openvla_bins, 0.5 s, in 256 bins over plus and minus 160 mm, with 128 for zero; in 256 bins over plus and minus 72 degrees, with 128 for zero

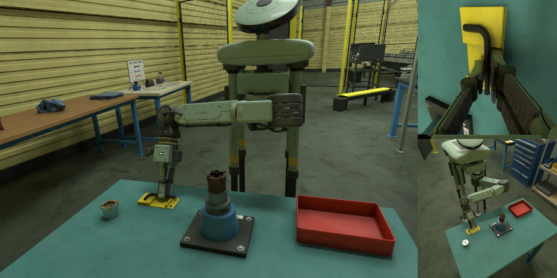R -145 169 843, -8 99 -12, 28 14 95, 7. Base. Camera 451, -5 -94 -32

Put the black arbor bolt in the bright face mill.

128 126 128 128 128 128 36 128 128 128
